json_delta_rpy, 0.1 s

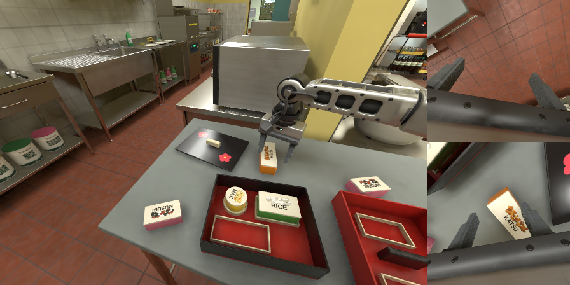R 484 -236 86, -1 0 -100, 67 74 -1, 72. L 360 420 251, 0 0 -100, -43 90 0, 110. Base. Camera 126 -9 430, 78 -8 -62, -10 -99 0

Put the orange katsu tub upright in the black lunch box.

{"right": {"position": {"x": 12.9, "y": -3.0, "z": -4.0}, "rotation": {"roll": 0.0, "pitch": -0.1, "yaw": 5.9}}}
